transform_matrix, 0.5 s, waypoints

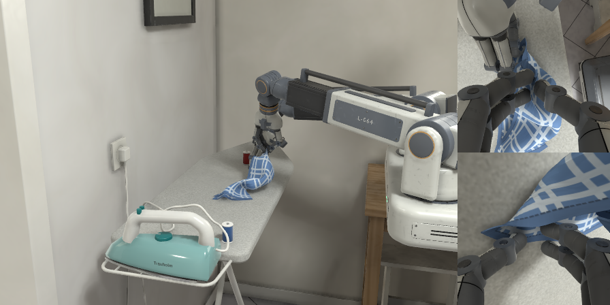R 573 -261 904, 13 51 -85, 21 83 53, 14, tips 0 -16 145, 12 15 147, -12 15 147. L 525 -210 1010, 7 -36 -93, -96 23 -16, 0, tips 0 8 144, 12 -7 146, -12 -9 146. Camera 209 1355 1451, 27 -92 -28, -96 -28 0
right matrix: -0.969 0.207 0.133 0.573 0.246 0.825 0.508 -0.261 -0.004 0.525 -0.851 0.904; gripper: 0.014; thumb: 0.000 -0.016 0.145; index: 0.012 0.015 0.147; middle: -0.012 0.015 0.147
left matrix: -0.269 -0.960 0.073 0.525 -0.904 0.226 -0.364 -0.210 0.333 -0.164 -0.929 1.010; gripper: 0.000; thumb: 0.000 0.008 0.144; index: 0.012 -0.007 0.146; middle: -0.012 -0.009 0.146

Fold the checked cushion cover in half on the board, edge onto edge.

right matrix: -0.982 0.161 0.095 0.597 0.187 0.866 0.463 -0.274 -0.008 0.473 -0.881 0.903; thumb: 0.000 -0.016 0.146
left matrix: -0.269 -0.960 0.073 0.528 -0.904 0.225 -0.363 -0.210 0.332 -0.164 -0.929 1.011; thumb: 0.000 -0.004 0.139; index: 0.012 0.002 0.142; middle: -0.012 0.002 0.142
